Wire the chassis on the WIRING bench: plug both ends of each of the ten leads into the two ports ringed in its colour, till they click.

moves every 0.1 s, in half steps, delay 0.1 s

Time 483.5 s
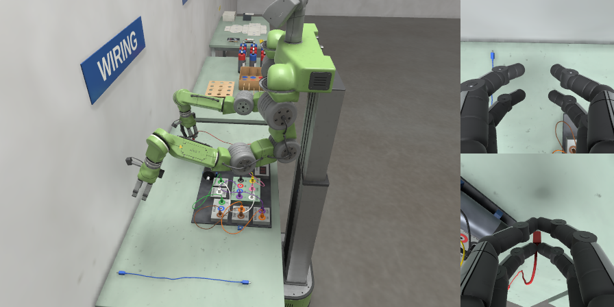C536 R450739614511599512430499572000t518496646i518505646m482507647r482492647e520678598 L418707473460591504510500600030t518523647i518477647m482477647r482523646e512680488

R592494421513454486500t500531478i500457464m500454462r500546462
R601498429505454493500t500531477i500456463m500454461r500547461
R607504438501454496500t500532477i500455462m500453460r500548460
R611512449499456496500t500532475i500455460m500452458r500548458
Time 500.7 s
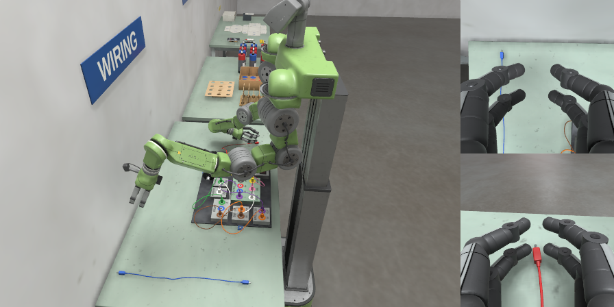C536 R541765656595531504504500400008t518487645i518512645m482512645r482487644e526701610 L418706464460591504510500600030t518523647i518477647m482477647r482523646e512679480

R500528500500496500500i500508503
R502522500t500498500
R502516498
hold
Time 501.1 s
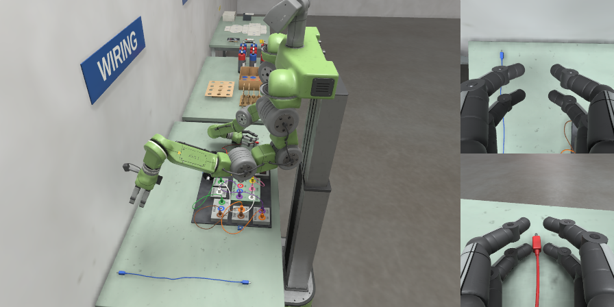C536 R540771656595530509509500400015t518484647i518515647m482515646r482485646e525703610 L418706465460591504510500600030t518523647i518477647m482477647r482523646e512679480

hold
R502498498
R502494498500500500500
R498494498500496500500
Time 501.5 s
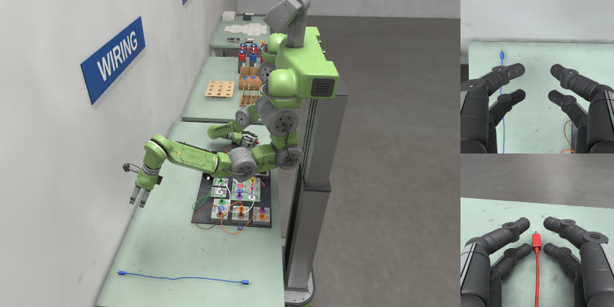C536 R540771656595530509509500400015t518484647i518516647m482516646r482484646e525703610 L418707464460591504510500600030t518523647i518477647m482477647r482523646e512679480

R494496499500494500500
R496502497500494500500
R500506498
R502504498500500502500
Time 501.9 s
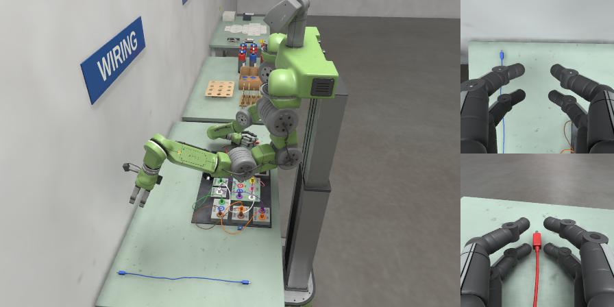C536 R539771656595530512513500401015t518484647i518516647m482516646r482484646e525704609 L418706465460591504510500600030t518523647i518477647m482477647r482523646e512679480

hold
hold
Rm500500501
R502500500t500503500i500497500m500498500r500502500
Rt500505500i500495500m500496500r500504500
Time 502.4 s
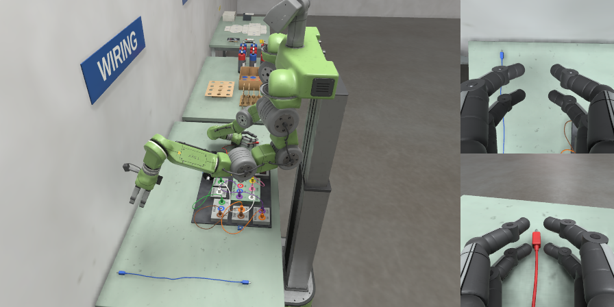C536 R539771655594531512513500401015t518484647i518516647m482516646r482485646e525704609 L418706464460591504510500600030t518523647i518477647m482477647r482523646e512679480

Rt500505500i500495500m500495500r500504500
Rt500505500i500495500m500495500r500505500
Rt500505500i500495500m500495500r500505500
Rt500505500i500495500m500495500r500505500
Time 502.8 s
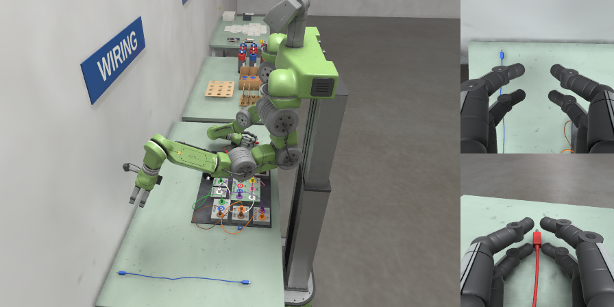C536 R539771656594531512513500401006t518489647i518511647m482513647r482487647e525704609 L418707465460591504510500600030t518523647i518477647m482477647r482523646e512679480

R502500498t500504500i500495500m500494500r500506500
Rt500503500m500497500r500506500
Rt500509495i500485492m500485492r500516492
Rt500525485i500464476m500464476r500536476
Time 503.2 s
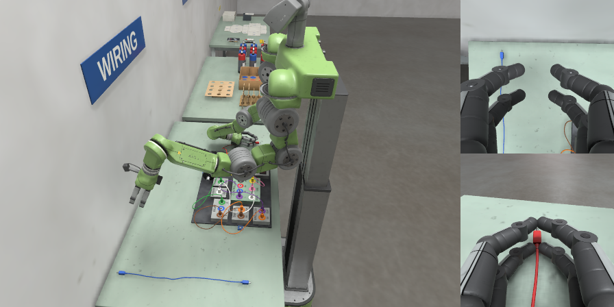C536 R539771656594531512513500401000t518494647i518507648m482509648r482490648e525704609 L418706464460591504510500600030t518523647i518477647m482477647r482523646e512679480

Rt500536472i500451456m500451456r500549456
R502498498t500539468i500449449m500448449r500552449
R502492498t500538469i500450450m500449450
R502482500
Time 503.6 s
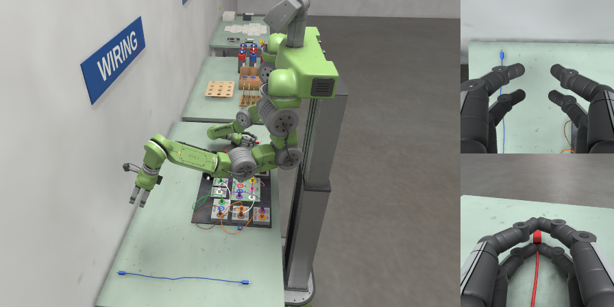C536 R539771656594531512513500401000t518497645i518505646m482507647r482492647e526704608 L418706465460591504510500600030t518523647i518477647m482477647r482523646e512679480

R502468500
R500460498500498500500
R491464496500490498500
R477468494501480496500
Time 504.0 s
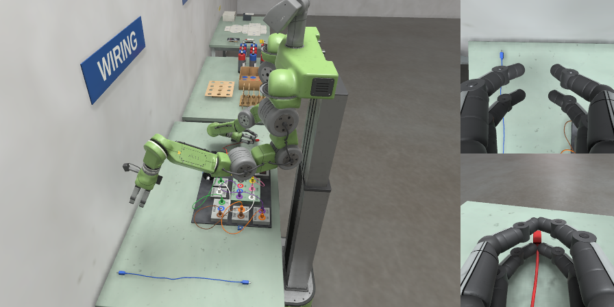C536 R539766655594531513514500401000t518497645i518505646m482507647r482492647e529702606 L418706465460591504510500600030t518523647i518477647m482477647r482523646e512679480

R457464488501464496500
R442454483503450496500
R435450476503444496500
R432450469503442496500
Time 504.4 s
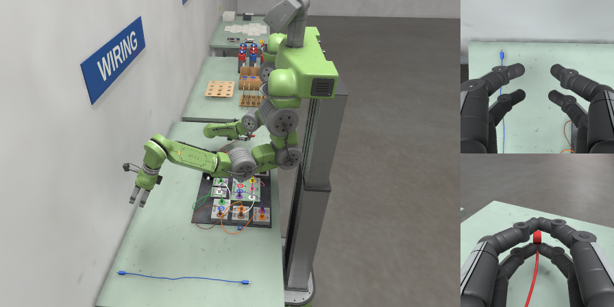C536 R530758654589529536538500407000t518497645i518505646m482507647r482492647e533702597 L418707465460591504510500600030t518523647i518477647m482477647r482523646e512679480

R432454461501442496500
R431458453498444500500
R429460442495446503500
R427460434488446508500
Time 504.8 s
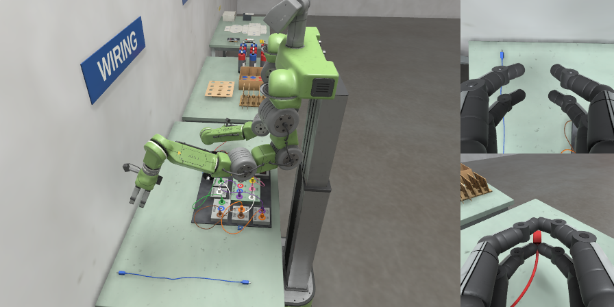C536 R514747647566528570573500431000t518497645i518505646m482507647r482492647e543702588 L418706464460591504510500600030t518523647i518477647m482477647r482523646e512679480

R428464426477452512500
R429468420468460517500
R432474414458470517500
R439478413452480518500
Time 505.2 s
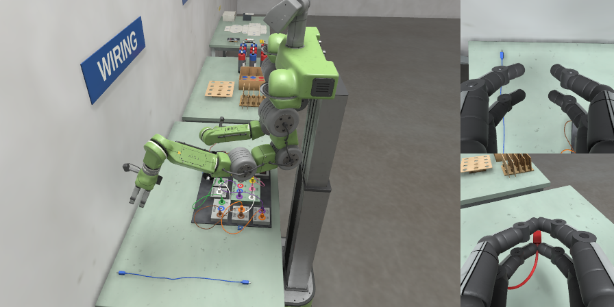C536 R500741634539541583591500458000t518497645i518505646m482507647r482492647e551698586 L418707464460591504510500600030t518523647i518477647m482477647r482523646e512679480

R445484413448490519500
R453488414444500518500
R461494413444510518500
R469498417448520519500
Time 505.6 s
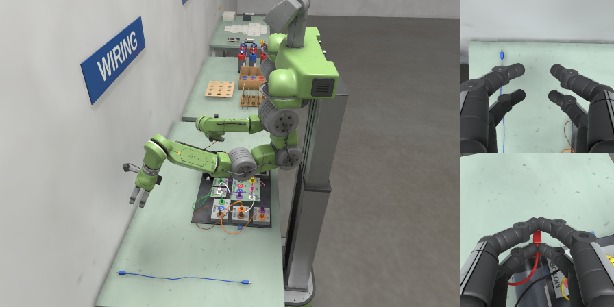C536 R485737612520575563595500470000t518497645i518505646m482507647r482492647e549692585 L418707464460591504510500600030t518523647i518477647m482477647r482523646e512679480

R476500420452528520500e482480499
R484502424456534520500e490494500
R491504429461540521500e502500502
R496504434468546520500e512502502
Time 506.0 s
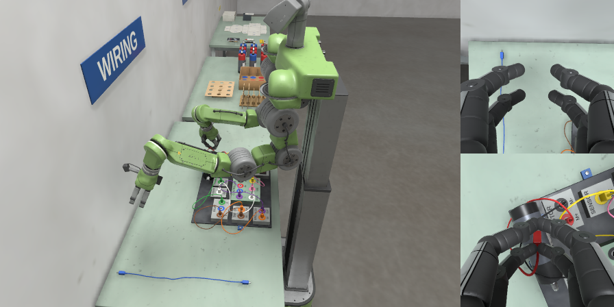C536 R479738594516594531589500453000t518497645i518505646m482507647r482492647e546688585 L418707464460591504510500600030t518523647i518477647m482477647r482523646e512679480

R503506438472548521500e522506502
R507506440476548522500e532510504 Le498500500
R509506443478550522500
R510508445482550521500
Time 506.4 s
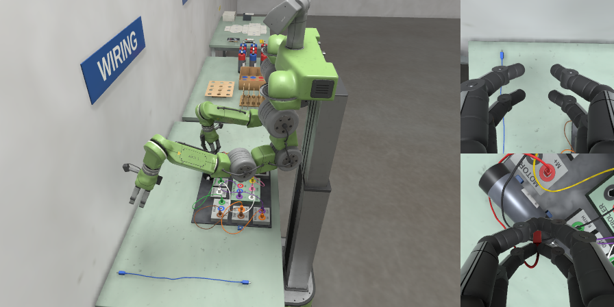C536 R479739580506600507568501426000t518497645i518505646m482507647r482492647e551689585 L418707464460591504510500600030t518523647i518477647m482477647r482523646e512680479

R512508447486552522500
R514508448487552524500
R516506448489552524500
R518506448494550523500
